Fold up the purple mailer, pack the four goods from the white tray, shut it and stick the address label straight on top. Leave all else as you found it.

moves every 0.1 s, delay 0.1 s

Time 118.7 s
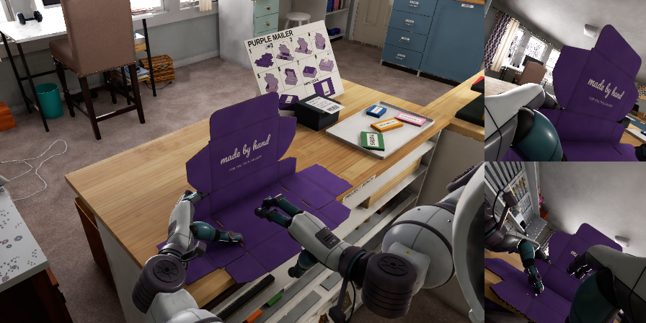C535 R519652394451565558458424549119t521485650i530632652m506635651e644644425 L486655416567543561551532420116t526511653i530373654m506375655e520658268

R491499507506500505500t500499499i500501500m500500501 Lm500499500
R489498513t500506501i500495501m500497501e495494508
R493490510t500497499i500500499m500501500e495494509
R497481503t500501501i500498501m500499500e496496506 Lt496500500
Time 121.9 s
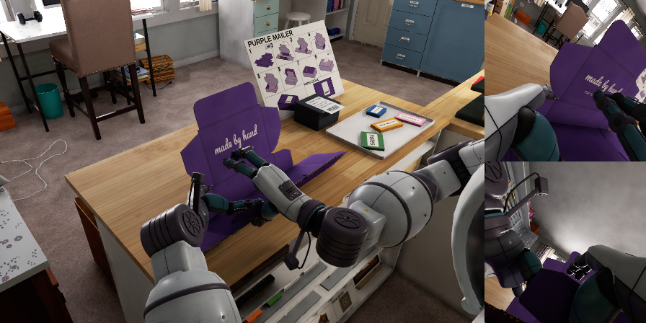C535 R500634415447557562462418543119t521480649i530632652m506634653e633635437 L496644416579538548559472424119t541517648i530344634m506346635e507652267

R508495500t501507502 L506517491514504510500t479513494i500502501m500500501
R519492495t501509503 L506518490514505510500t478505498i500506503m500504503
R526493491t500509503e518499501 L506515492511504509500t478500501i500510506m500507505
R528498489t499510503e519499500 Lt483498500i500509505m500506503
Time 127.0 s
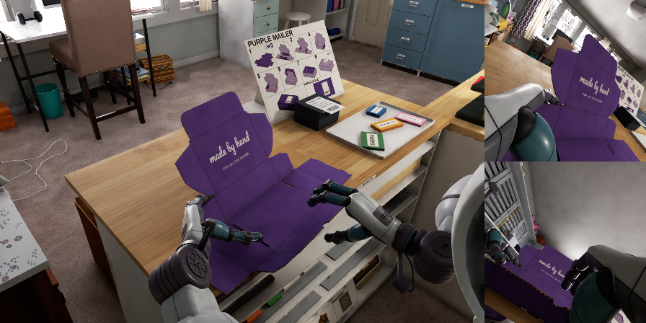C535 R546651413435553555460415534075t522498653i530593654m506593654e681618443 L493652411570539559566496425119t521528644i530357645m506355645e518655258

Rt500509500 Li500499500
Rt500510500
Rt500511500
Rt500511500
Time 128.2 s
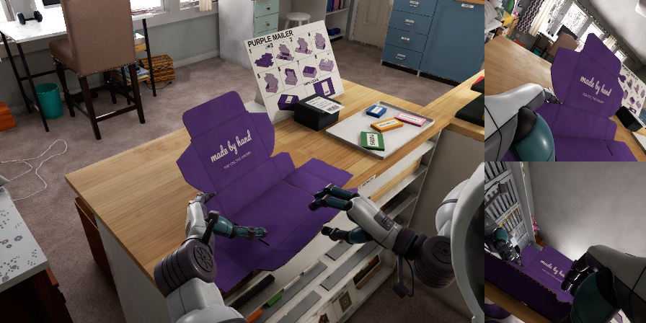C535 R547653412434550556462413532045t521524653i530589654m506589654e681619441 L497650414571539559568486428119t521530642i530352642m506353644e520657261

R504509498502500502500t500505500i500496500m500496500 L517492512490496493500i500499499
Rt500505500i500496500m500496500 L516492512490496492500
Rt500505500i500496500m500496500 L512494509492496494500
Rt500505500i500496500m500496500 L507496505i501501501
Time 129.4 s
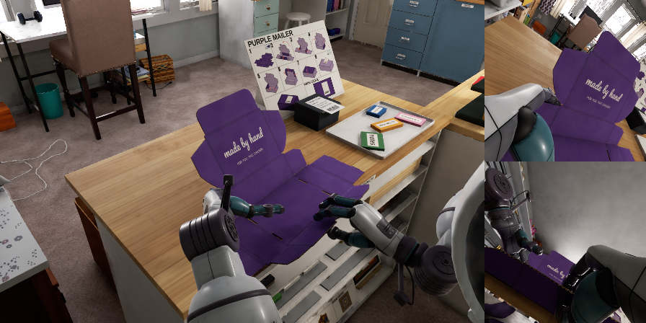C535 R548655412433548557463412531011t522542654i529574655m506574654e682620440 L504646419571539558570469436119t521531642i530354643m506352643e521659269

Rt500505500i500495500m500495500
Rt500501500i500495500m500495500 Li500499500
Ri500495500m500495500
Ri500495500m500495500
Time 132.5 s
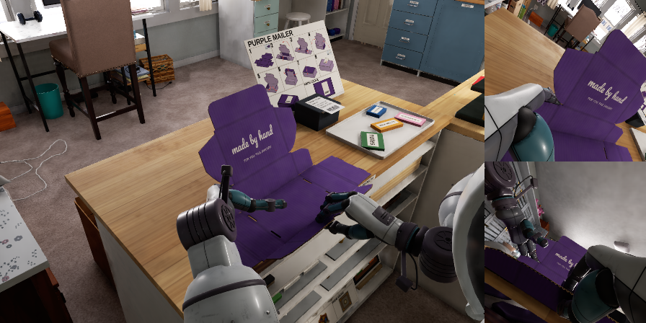C535 R547653412448569550450428548000t522549653i530567654m505567653e679619443 L506644421575539553565464434119t521531642i530352642m506352643e517657273

R484493502487502487500e475499512 L501497503497502498500m499501500
R483493503487502487500t502523491m501495498 L502498502497502498500
R483494503487502487500 L502499502498502498500i499502501
R482495504486502487500 L501499501498502498500
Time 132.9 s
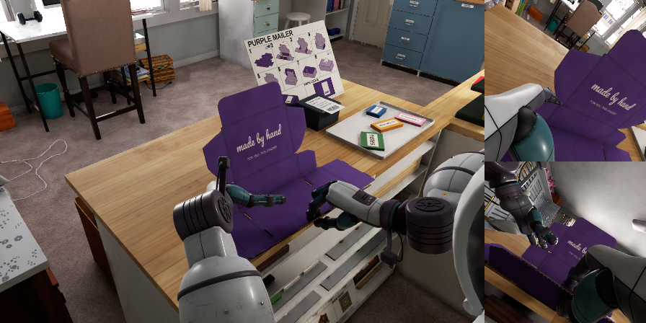C535 R542651412464586537440449561000t522549653i530567654m506565653e668619447 L507643422577540550563461433119t521531642i530353642m506352643e514656276

R482495504486502487500e468497511 L500498499497502497500
R482495504486502488500e468495512 L500499498497501497500m499503501
R483496505487502488500 L502499497497501498500i500499500m499504502
R486498507487501488500 L504500497497500498500m499505503
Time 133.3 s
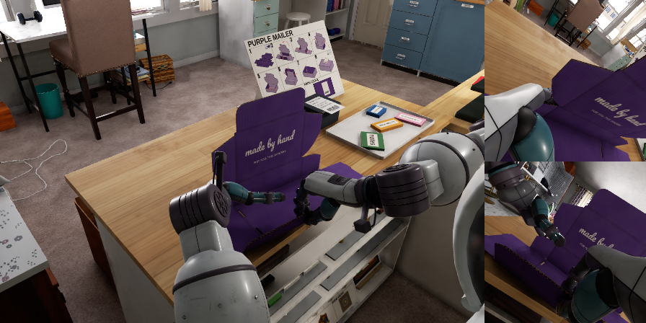C535 R535650412482597519435474571000t522548653i530567654m506565653e655619450 L506642421579540547561457434119t521531642i530354643m506349642e512656277

R489497508487500489500 L504499498498500498500m499506503
R493498506492500493500m500498499 L504500499m499508503
L504501500499501498500m499509504
Lm498510504
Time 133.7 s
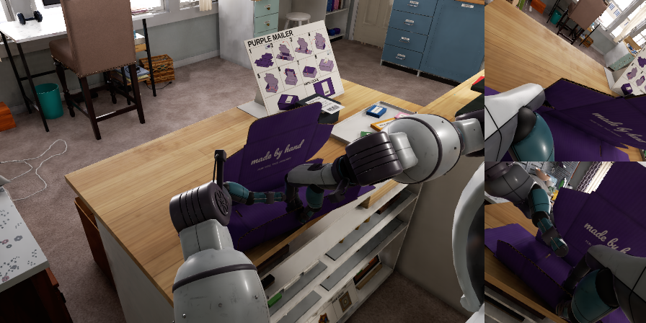C535 R533650414495600505433493574000t522548653i530567654m506564653e649617452 L507642421579540547561456435119t521531642i530353643m506348642e512656277

R499499501500500500500 L503500499m498511504
hold
R498500502 Lm498511504
Lm498511503
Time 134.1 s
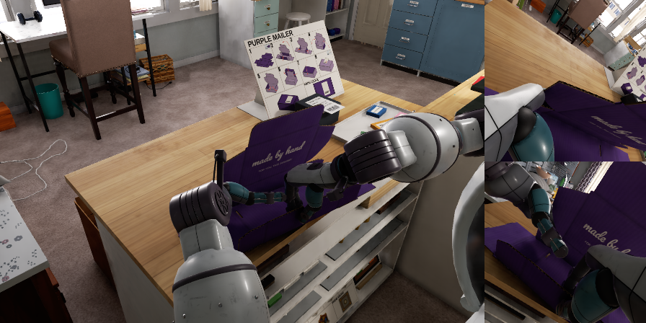C535 R533650413496600505433494574000t522548653i530567654m506564653e649617452 L507642420579540547561455435119t521531642i530353643m506350643e512656277

hold
hold
Lm499510503
Lt500501499i500499499m499509502
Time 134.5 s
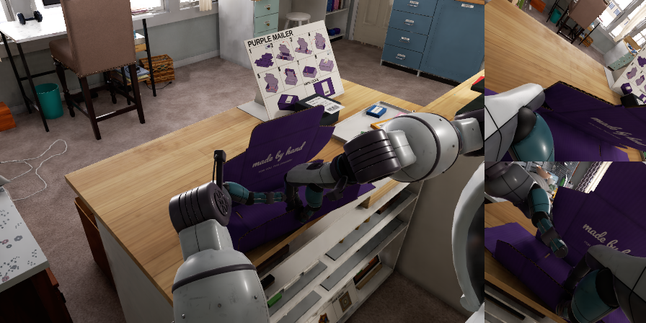C535 R533650414496600505433494574000t522548653i530567654m506564653e649617452 L507642421579539547561455435119t521531642i530353643m506352643e512656277

L502503501499503499500t500505497i500496496m499505499
L502506501499506499500m499504499
L501507501499507499500m498502500
L500508501499508499500m498501501
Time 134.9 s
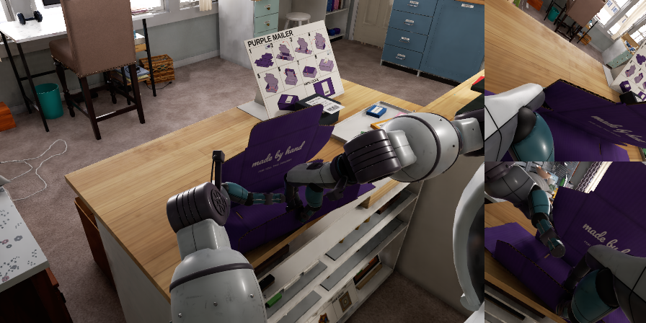C535 R533650414496600505433494574000t522548653i530567654m506564653e649617452 L507643421581539543558455432119t521535639i530350639m507353641e510655278

R497501503498501498500 L500509501498508499500m498500500
R496501505494502495500i499484493m500499500 L500509501498508499500m498500500
R495500506491503493500e489496504 L500507501499506499500
R495500507491504493500e488496504 L500505500m497500500
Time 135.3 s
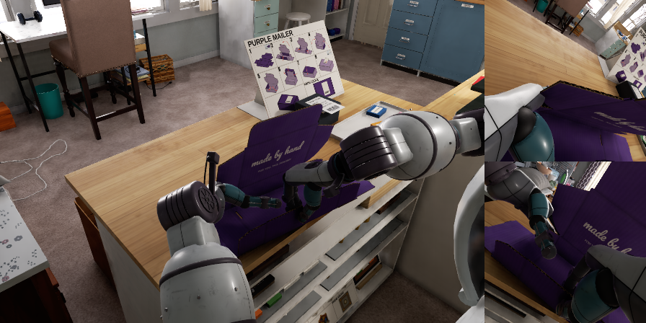C535 R532650414501600499435501576000t522548653i530567654m506565653e647617453 L507645421585540533550455426119t521536639i530349639m506351640e506653280

R493502509490503491500e487496504 L500506498503501500500
R491504512487501490500 L501509495508501502500
R490506515486500489500 L501511493511502503500m498500501
R490508515486500488500 L501512493512503503500m499500501
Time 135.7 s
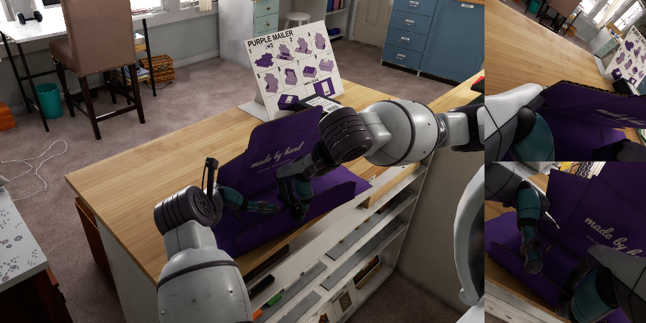C535 R530651417514597482438523575000t522548653i530566654m506565654e641615454 L507647420585541534549463421119t521536639i530349639m505350640e509654276

R492508512489500491500 L501513494512503503500
L500514494512502503500
R500503501502501501500 L501512495508501501500m500500501
R503500496507501505500 Lt500501500m500501501
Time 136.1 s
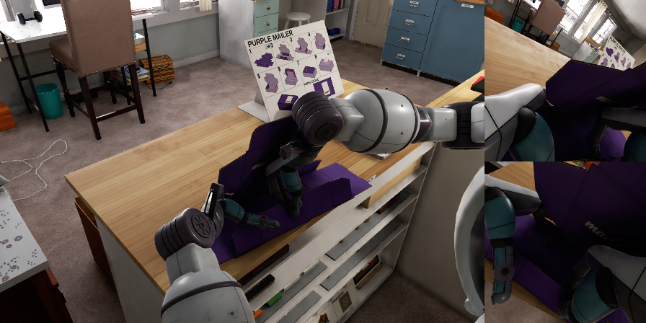C535 R529652419524593471441538572000t522548653i530566654m506565654e638615454 L507650418583542537548481414119t521536639i530349639m505349640e513655272

R504498494509500507500 L500506498501498496500t500496502i500503503m500504503
R505498494509500507500 L499505499502497497500t500501500i500504504m500506505
R505498493509500507500 L499504499504497498500i500505504
R505498492510500507500m500496498 L499503499505496498500t499497502i500502501m500501500
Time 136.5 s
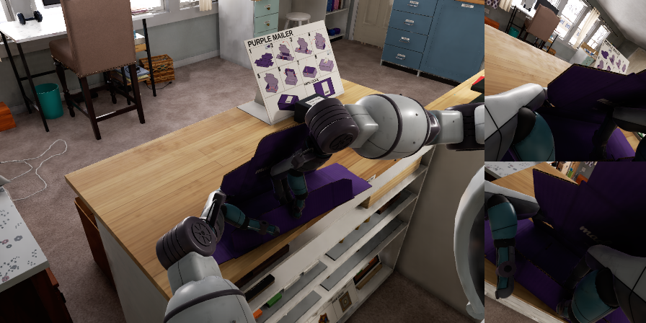C535 R530651417514597483439522576000t522550653i530568654m506567654e642616454 L506651417582542540549487414119t523536639i530352642m506353644e515656270

R505497492510500508500 L499502499505496499500t498488506i500506502m500502499
R506498492510500508500e509501499 L498503499505497500500t498488506m500502499
R505499493510500508500 L498503500506497500500t497495502i500501500m500501499
R505500494510500508500 L498503501506497500500t496503498i500496498m499498499
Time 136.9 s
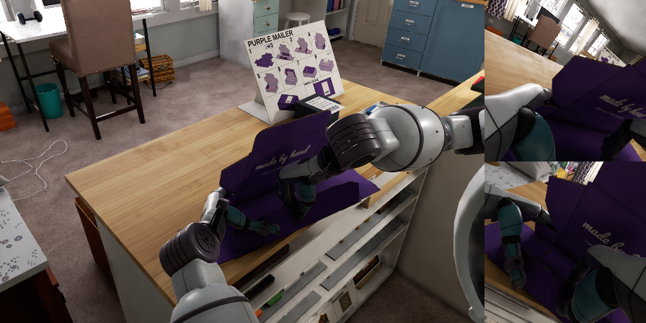C535 R532650414502600497437504578000t523550653i530569655m506566654e646617453 L506651417579542545553492415119t525528644i530358644m506355644e519658267

R504500496508500506500 L499504501505498500500
Rt501521491i499480491
hold
Lt496499500m501500500
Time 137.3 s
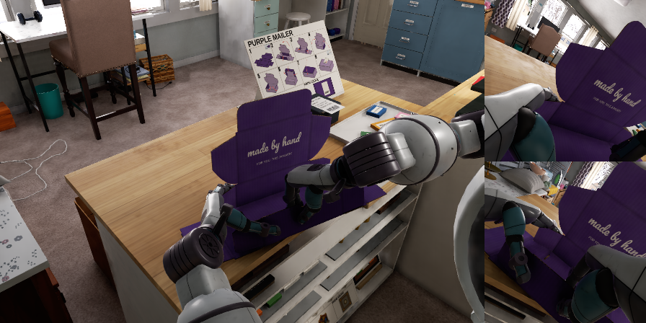C535 R533650413496600505437494578000t523551652i530570655m506567654e647618452 L505651417577541549555496417119t525533641i530354642m506353643e521658267

hold
L500504500
R500499501 L500502500
L500499499500500500500m499500500
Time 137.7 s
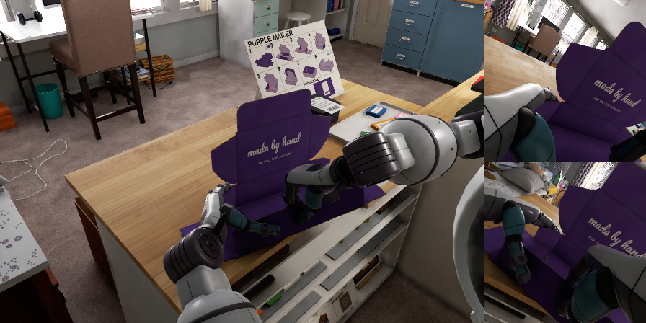C535 R533650413496600505437494578000t523551652i530570655m506567654e647618452 L505651417577541549555496417119t525532641i530354642m507353643e521658267

L501498498500499500500
R501499501500499501500 L501499497501498499500t498499500i500503502m499502502
R501500500500498500500 L501500496501497499500t500497501
R501500500500497500500 L500500495501496500500i500504503m500503502
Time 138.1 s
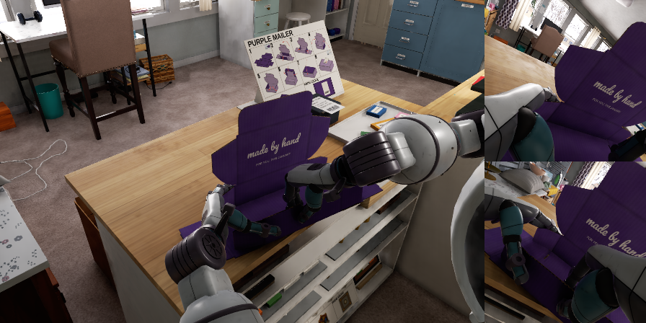C535 R533650413496600505437493577000t522550652i530569655m506566654e648618452 L505650416575541551558495419119t522530642i529355643m506354644e523658265

R501500500 L500500495501495500500t501497502i500504503
R501500501500498500500 L501501495501495500500t501497502m500503502
R502500501500497500500 L502501494500495500500t501497502
R502500501500497501500 L501501494500495500500t500497501m500502501
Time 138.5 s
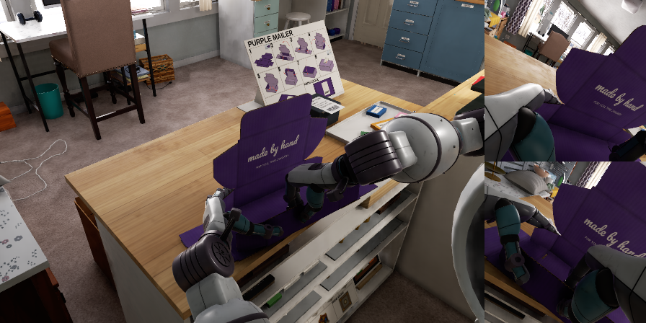C535 R533650413496600505434493575000t522550652i530569654m506567654e649617452 L505650414571541557564496423119t524528643i529357645m506356645e527659262

R502500501500497501500 L501501495500495500500i500502501m500503501
R501500501500498500500 L501501495500495500500
R501500501500498500500 L501501496500496500500t499500500
R501500501 L501501496500496499500t499501499m500501501
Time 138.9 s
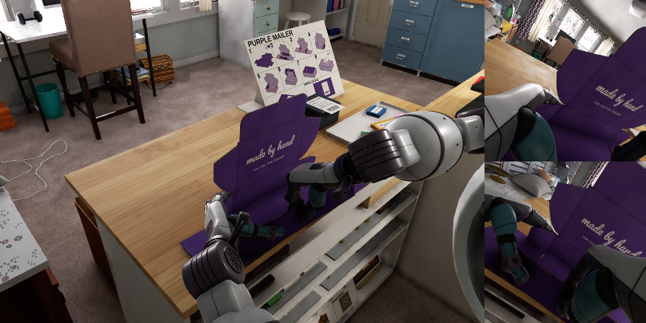C535 R534650414495600505431493572000t522550652i530568654m505567654e652615453 L505650412566542562570496429119t524526644i530358645m506357646e534660259

Lt499502499i500500501
L501501499
hold
Li500501500m500500501
Rt501519493i499484494m501495498 Lt499501500
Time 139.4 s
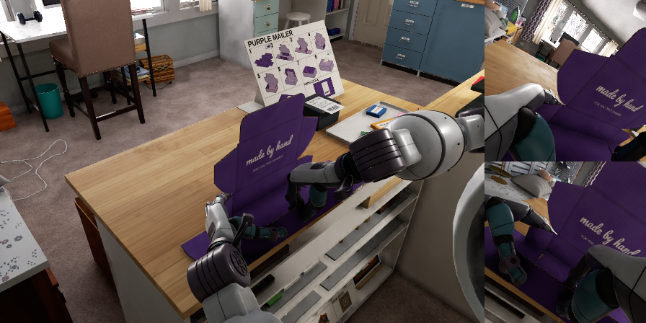C535 R534650414495600505431493572000t522550652i530568654m505567654e652615453 L506650411565541564571496430119t523528643i530357646m506357647e535661259

Rt500509497i500493497m500498499
Rt501500500i501500500m499500500 Lm500501500
Rt500500499i500501500m500501500
Rt500500499
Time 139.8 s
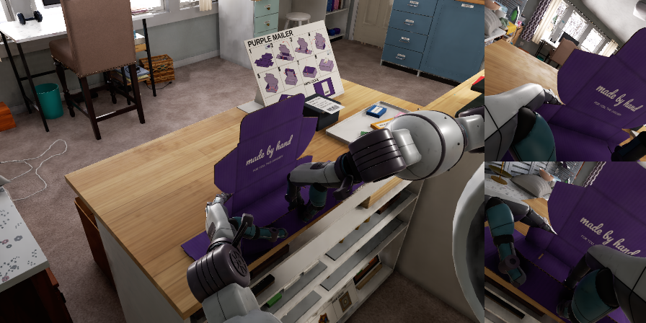C535 R534650414495600505431493572001t522548653i530569655m505568654e652615453 L506650411565541564571495430119t523529643i530357645m506357647e535661259

Rt500500499i500501500m500501500
Rt500499500i500502500m500502500
Rt500495501i500506500m500506500
Rt500489501i500509500m500509500 Lt499500499
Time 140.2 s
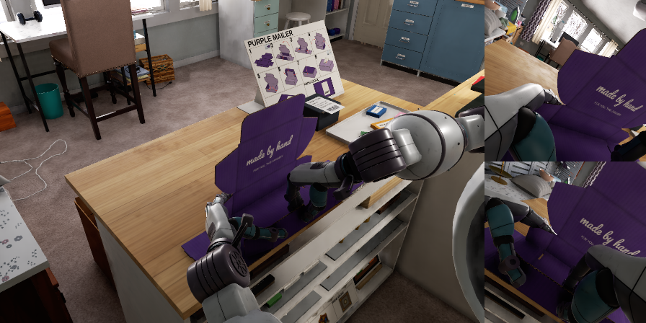C535 R534649414495600505431493572005t522546653i530572655m505571654e652615453 L506650411565541564571495430119t523529643i530357645m506357647e535661259

Ri500508500m500509500
hold
hold
Ri500499500m501500500
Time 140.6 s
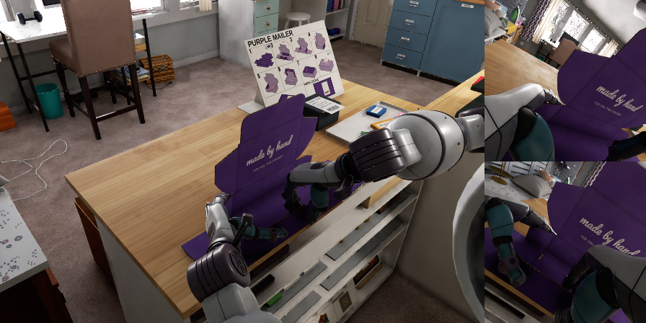C535 R534650414495600505431493572023t522537653i530580655m505580654e652615453 L506650411565541564571495430119t523529642i530357645m506357647e535661259

R502485502496501497500t500497500i500503500m500503500e493491507 L500500500501500500500
R505464505491503493500t500499500i500501500m500501500e485483513
R512462514489502497500t500496500i500504500m500503500
R521476523489498505500t500494500i500506500m500506500
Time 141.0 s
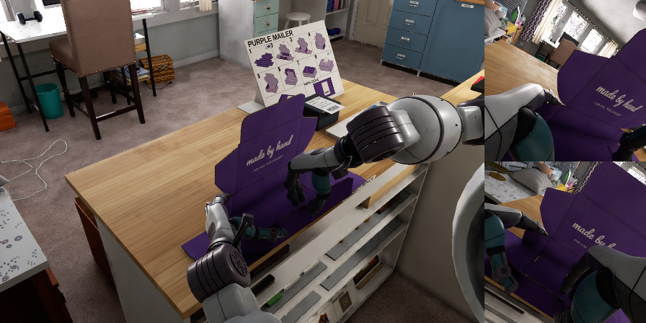C535 R537639416500600495433503574027t521534653i530582655m506582654e652609457 L505650411565541564571496430119t522528642i530357645m506357647e535661259

R529489529490496512500t500491500i500509500m500509500e583474495
R532493531491495515500t500490500i500510500m500510500e592472485 L503500501
R531496531491495516500t500489500i500510500m500510500
R528496531491495516500t500489500i500511500m500511500
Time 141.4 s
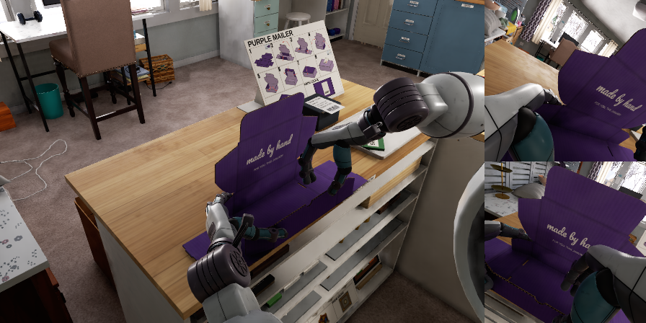C535 R548635428483597481427500569051t521523653i530594655m506594654e688596453 L506650411565541564571496430119t522528642i530357645m506357647e536661259

R527497531491495516500t500489500i500511500m500511500
R528497531491495517500t500489500i500511500m500511500
R529499532490498517500t500489500i500510500m500510500
R528502533489501516500t500489500i500510500m500510500
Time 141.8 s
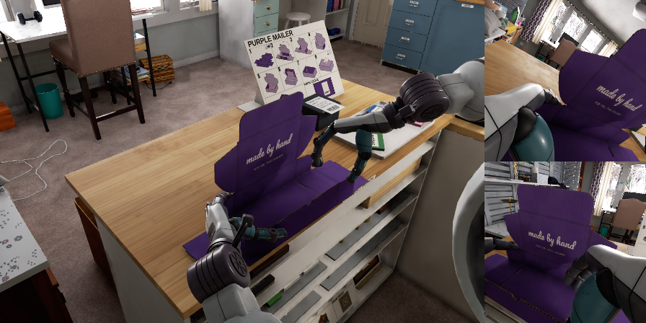C535 R559634440463587467424492565079t521508653i530608655m506608655e713572447 L506650411565541564571496430119t522529642i530357645m506357647e536661259

R525507532489504513500t500489500i500510500m500511500
R521511531488508511500t500489500i500511500m500511500
R518514528487511509500t500490500i500511500m500511500
R516515526488512507500i500506500m500501500
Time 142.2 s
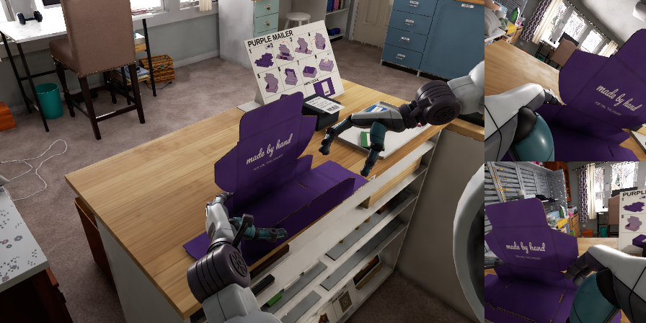C535 R567637453446573458433492574109t521494653i530624655m506622655e720559443 L506650411565541564571496430119t522529642i530357645m506357647e536661259

R513514523489511506500t500499500i500499500m500501500
R510513519490509505500t500498500i500501500m500504500
R508512517491507504500t500494498i500506498m500508499
R504510512494505504500t500491497i500509497m500510498
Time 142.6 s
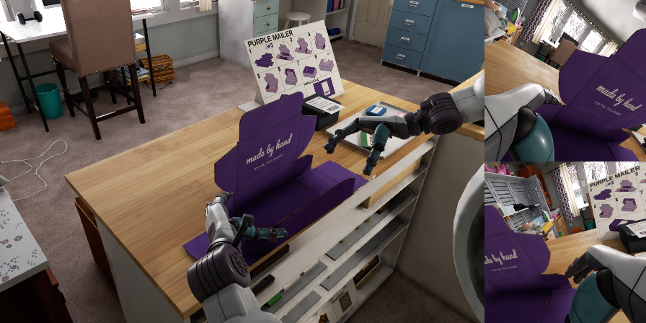C535 R572642461435561456444500583117t521490653i530627654m506627654e722559442 L506650411565541564571496430119t522529642i530357645m506357647e536661259

R499507506496502504500t500489495i500512495m500510496
R497506503497500503500t500490495i500513494m500511495
R496504504497499502500t500489493i500513492m500511493
R497505503497499502500t502488493i500513490m500511492
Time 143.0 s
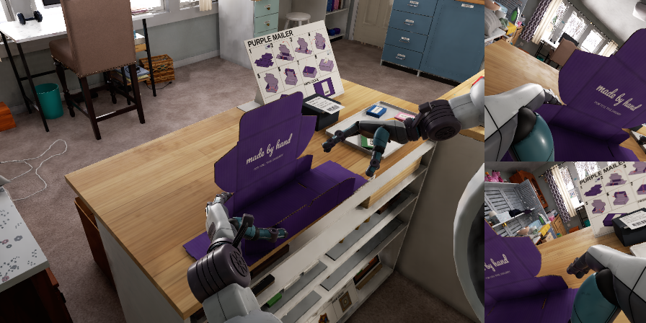C535 R571644463431556453445501583119t521476647i530638650m506641648e720562443 L506650411565541564571496430119t522529642i530357645m506357647e536661259

R497505503497499503500t499489493i500512491m500510492
R497506502497499502500t499493496i500508493
R497506502497499502500t499496498
R494506501497498503500
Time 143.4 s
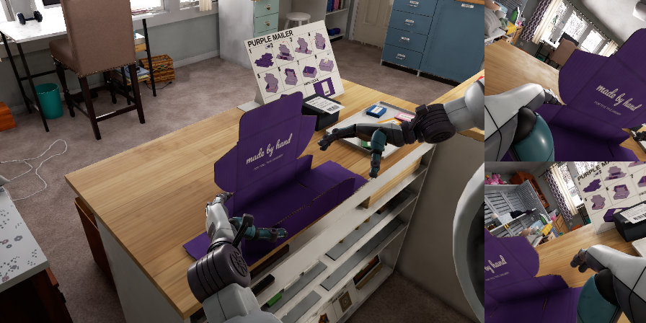C535 R570646464430551450443503582119t521466640i530650640m505651641e718563445 L506650411565541564571496430119t522529642i530357645m506357647e536661259

R487512499495494506500
R481514497494491509500
R486511498496493506500
hold
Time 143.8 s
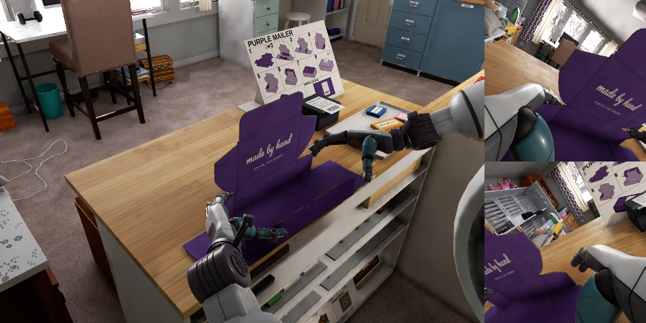C535 R564651463431541440435503576119t521465640i530650640m506651641e710570450 L506650411565541564571496430119t522529642i530357645m506357647e536661259

hold
hold
hold
hold
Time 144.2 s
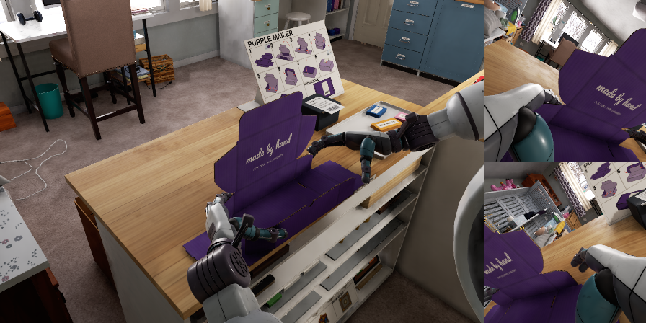C535 R564651462431541440435503576119t521465640i530650640m506651641e710570450 L506650411565541564571496430119t522529642i530357645m506357647e536661259

hold
hold
R498500499
R492501491t500501500
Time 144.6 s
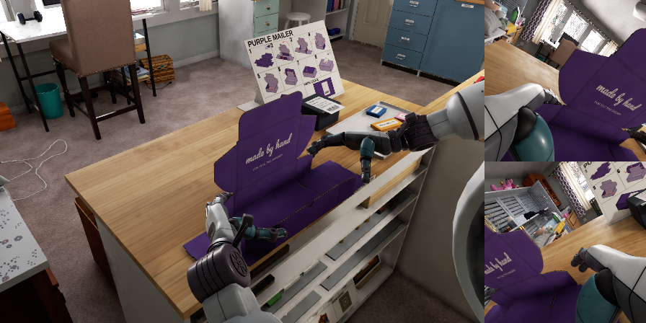C535 R564651462431541440435503576119t521465640i530650640m506651640e710570450 L506650411565541564571496430119t522529642i530357645m506357647e536661259

R484502482500501500500t500504502i500498501m500498501
R478501477t500501500i500499501
R475500477t500501500m500499500
R474499478t500503501i500498501m500499500
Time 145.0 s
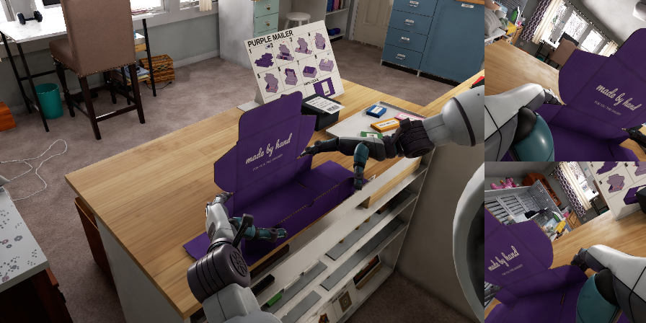C535 R555651454431541440436503577119t521466640i530649640m506649641e708576450 L506650411565541564571496430119t522529642i530357645m506357647e536661259

R475500480
R478500483
R482500487
R489499493
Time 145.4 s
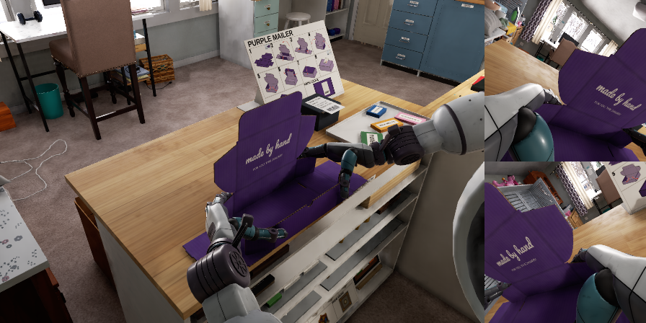C535 R547651447431541440436503577119t521469641i530647641m506649641e705583450 L506650411565541564571496430119t522528642i530357645m506357647e536661259

hold
hold
hold
R499501494 L501501494
R499501487 L501501487500499500500
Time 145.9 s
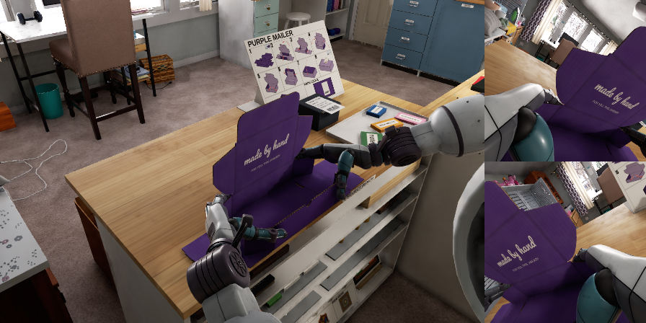C535 R545651446431541441436503577119t520469641i530647641m506649641e704586449 L506650411565541564571496430119t521528642i530357645m506357647e536660258

R499500481500499500500t501500500 L501500481e509498483
R499500479 L501500479500499500500
R499500479499499500500 L501501478500499500500
R499501480t501500501 L501500479
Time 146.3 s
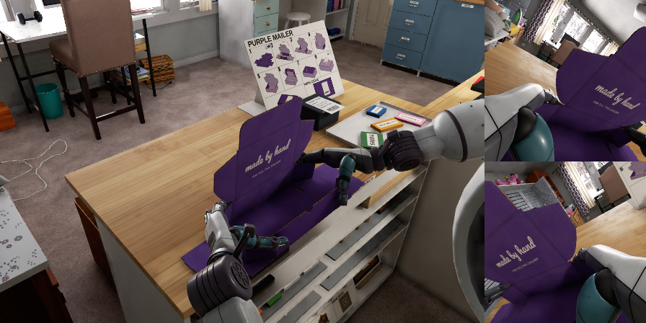C535 R545651438431541440435503576119t521469641i530647641m506649641e706590446 L506650403564541565572496431119t522528642i530357645m506357647e539659249

R498500481500499500500 L501500481500499500500
R499500485500499500500 L501501484
R500500491 L500501491
Rt500501500i500499501m500498501 L500501497
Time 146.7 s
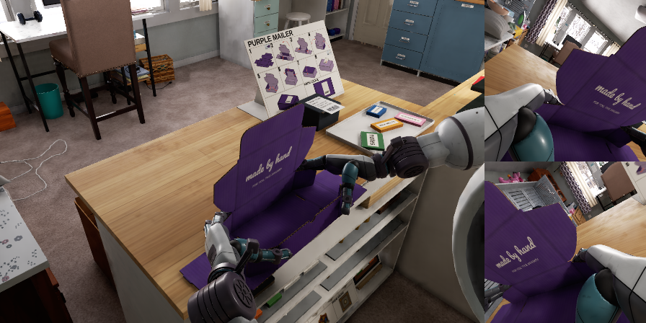C535 R545651431432541439434503575119t521469642i530647641m506649641e707593443 L506650395563542565573496432119t522528642i530357645m506357647e541657243

R499501500
L500500501
Rt500502501i500498501m500498502
hold
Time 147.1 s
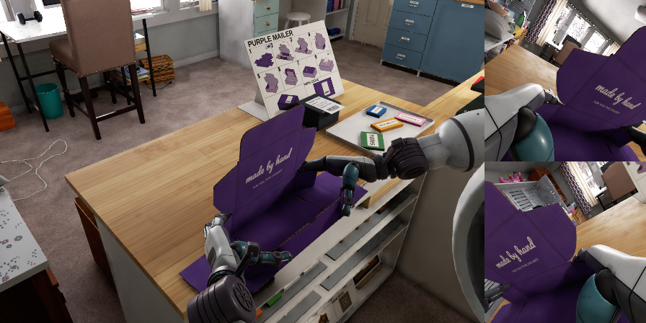C535 R545651431432541439434503575119t522469642i530646642m506648642e707594443 L506650395563542565573496432119t522528642i530357645m506357647e540657242

Ri500499501m500499501
R498501499500499500500t500499500i500501500m500500499 Lt500503500i500498499m500498498
R496501499500498500500 L500501500t500505498i500493495m500495495
R495501499 L496502497t500507496i500493494m500494494
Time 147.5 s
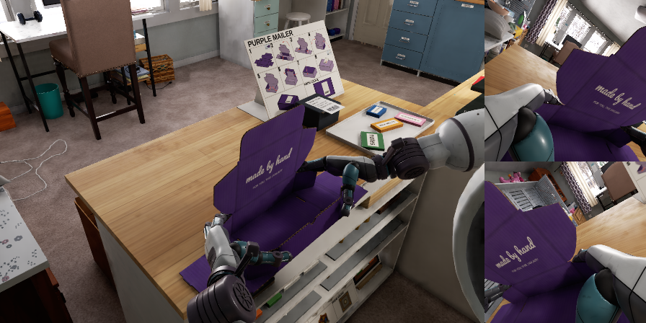C535 R544651431432541439434503575119t521470643i530647642m506648642e706593444 L506650395563542565573496432119t521530642i530356645m506356646e541657242

R495500499499498500500 L492504494500501501500i500493494m500491493
R496500498499498500500t499500500 L490505492t500502497i500496496m500493495
R496500499500498500500 L489505492500502501500t500500498
R497501500i500499500 L490505492499502501500t499501497
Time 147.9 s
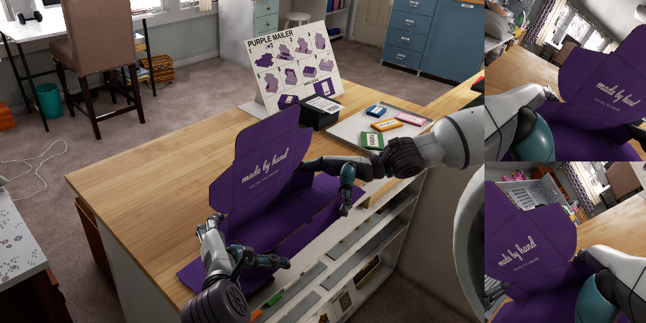C535 R543651430434540437432503573119t521469642i530647642m506648642e703592447 L503652392564542564572496431119t522537637i530348638m506346638e537655239

L490505493m500501500
L494503495500501501500
L498501498
Rt500501500 Lt500500499m500499500
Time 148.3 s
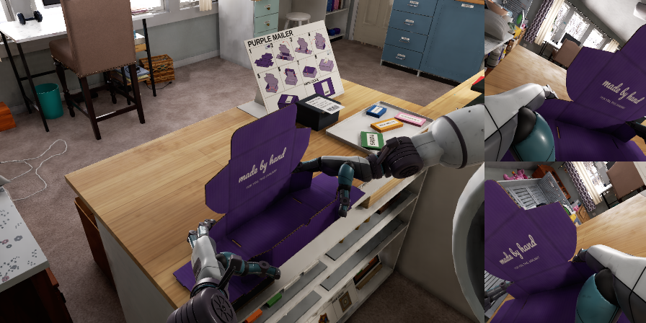C535 R542651430434541437431503573119t520469642i530646642m506648642e703591447 L500653390564544563571497430119t521538635i530347637m506347638e534653237

Lt500497502i500502501m500501500
Rt501499498i500502498m500501499 L499500500t500496503
R498501498t501498498m500502499 L493501499500501500500i500502501
R496501497m500502499 L487501498
